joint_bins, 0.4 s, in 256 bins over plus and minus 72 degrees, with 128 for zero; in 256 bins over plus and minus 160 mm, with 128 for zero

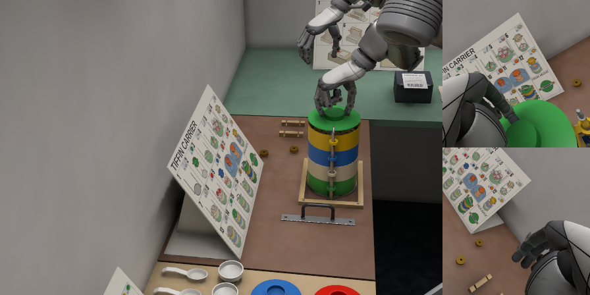R joints 108 87 -111 127 75 -38 45, 607 -287 263, 0 0 -100, 90 43 0, 71, tips 12 8 134, 25 95 135, 7 95 135, -11 95 131. L joints 117 40 -107 129 66 -73 129, 559 2 235, 0 0 -100, -98 -19 0, 31, tips 13 -17 134, 16 -80 135, 7 -49 67, -11 -47 60. Torso joints 699. Base. Camera 539 1319 950, 21 -82 -53, -98 -20 -7

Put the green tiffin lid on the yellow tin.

128 128 128 128 128 128 128 175 128 128 128 128 128 128 128 128 128 128 128 128 127 127 126 128 126 129 130 39 128 128 128 128 128 128 128 128 128 128 128 128 128 128 128 128
